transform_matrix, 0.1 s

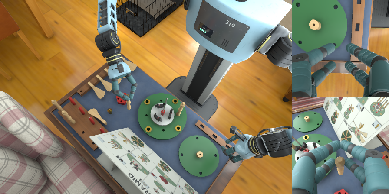R 519 -94 204, 31 76 -57, 92 -38 1, 0, tips 19 -6 130, 19 7 130, -19 14 131, -19 -16 131. L 378 323 114, 5 -24 -97, -100 0 -5, 17, tips 19 17 131, 19 -17 131, -19 -16 131, -19 16 131. Base. Camera 727 169 884, -34 -28 -90, -68 73 3
right matrix: 0.213 0.925 0.315 0.519 0.530 -0.380 0.758 -0.094 0.820 0.005 -0.572 0.204; gripper: 0.000; thumb: 0.019 -0.006 0.130; index: 0.019 0.007 0.130; middle: -0.019 0.014 0.131; ring: -0.019 -0.016 0.131
left matrix: -0.009 -0.999 0.050 0.378 -0.972 -0.003 -0.236 0.323 0.236 -0.050 -0.970 0.114; gripper: 0.017; thumb: 0.019 0.017 0.131; index: 0.019 -0.017 0.131; middle: -0.019 -0.016 0.131; ring: -0.019 0.016 0.131
base: 0.000 0.000 0.000

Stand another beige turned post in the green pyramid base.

right matrix: 0.168 0.958 0.231 0.487 0.547 -0.286 0.787 -0.043 0.820 -0.006 -0.572 0.199; thumb: 0.019 -0.005 0.130; index: 0.019 0.004 0.129; middle: -0.019 0.009 0.130; ring: -0.019 -0.011 0.130
left matrix: -0.009 -0.999 0.050 0.378 -0.972 -0.003 -0.235 0.323 0.235 -0.050 -0.971 0.114; middle: -0.019 -0.016 0.130
